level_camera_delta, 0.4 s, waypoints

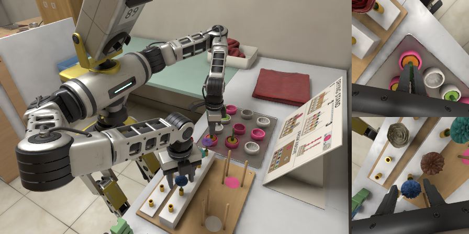R -8 570 441, 0 100 0, 94 0 33, 54. L 123 622 726, -1 100 0, 3 0 100, 5. Base. Camera 1489, -2 60 80, 100 4 0

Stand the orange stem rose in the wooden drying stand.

R504459503511500492500 L498445491489500507497 B500500500
